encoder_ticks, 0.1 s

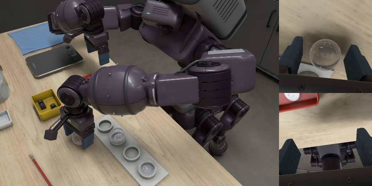R joints 132 54 -46 123 -73 115 -78, 594 -54 110, 0 0 -100, 0 -100 0, 94. L joints -13 147 63 90 -71 74 -115, 802 204 28, 12 4 -99, 28 -96 0, 70. Torso joints 12. Camera 902 692 628, -41 -61 -67, -83 56 -1
3547,2661,1525,3445,1219,3354,1162,94,1897,3722,2765,3077,1236,2895,740,70,12

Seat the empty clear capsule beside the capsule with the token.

3547,2661,1525,3444,1218,3354,1161,94,1897,3722,2765,3077,1236,2895,740,45,12
